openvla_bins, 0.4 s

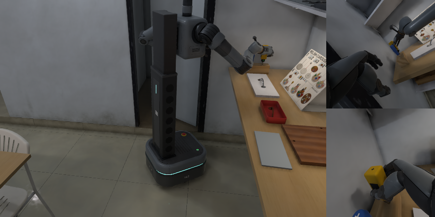R 811 -448 1909, 20 8 98, 98 -2 -20, 40, tips 24 16 124, 26 73 125, 6 72 124, -15 69 121. L 395 -468 1989, 61 65 44, -78 59 22, 68, tips 17 -4 123, 27 -89 125, 6 -89 125, -13 -40 66. Base. Camera 702, -1 -88 -48

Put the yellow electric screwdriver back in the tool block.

128 128 128 128 128 128 167 125 121 128 129 139 128 128 139 129 127 140 129 128 128 128 128 128 128 181 128 128 128 128 128 128 128 128 128 128 128 128 128 128 128
